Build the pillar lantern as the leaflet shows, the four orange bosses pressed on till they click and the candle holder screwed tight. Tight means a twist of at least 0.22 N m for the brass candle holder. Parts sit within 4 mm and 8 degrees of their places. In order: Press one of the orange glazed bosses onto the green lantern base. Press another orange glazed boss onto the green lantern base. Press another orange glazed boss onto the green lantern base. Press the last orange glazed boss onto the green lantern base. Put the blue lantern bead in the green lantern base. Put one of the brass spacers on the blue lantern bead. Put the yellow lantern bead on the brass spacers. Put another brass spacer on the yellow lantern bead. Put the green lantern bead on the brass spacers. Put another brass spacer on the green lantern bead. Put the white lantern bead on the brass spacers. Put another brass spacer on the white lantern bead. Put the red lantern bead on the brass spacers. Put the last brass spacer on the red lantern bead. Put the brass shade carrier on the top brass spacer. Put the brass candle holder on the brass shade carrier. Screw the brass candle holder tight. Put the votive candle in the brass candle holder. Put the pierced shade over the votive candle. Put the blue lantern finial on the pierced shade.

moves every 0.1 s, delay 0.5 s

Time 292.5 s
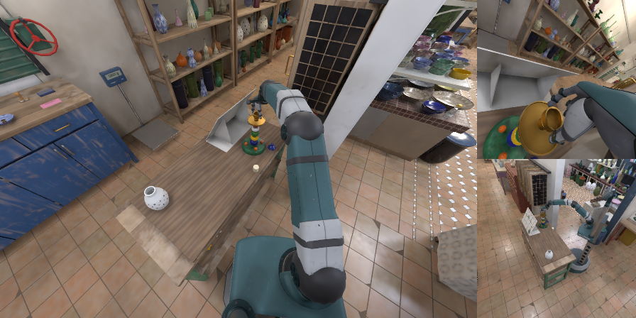C552 R528641442500600500492500600021t496522625i535570626m506544570e542570327 E507552

Rt513507499i492493497
Rt513508499i490493497
Rt515509498i490492497
Rt514510497i490491497
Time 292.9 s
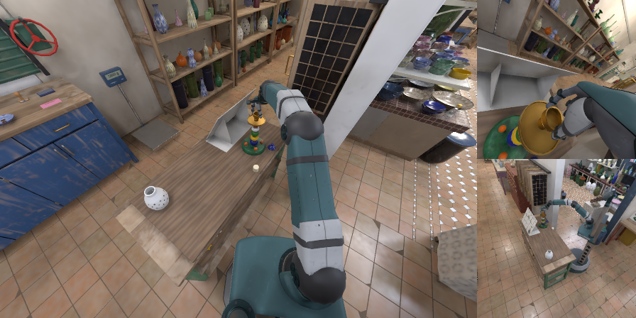C552 R528641442500600500492500600013t496527624i534565626m506544570e542570327 E507552

Rt514511497i492489497
Rt512513497i494488497
Ri497488498
Rt503499500i498502500
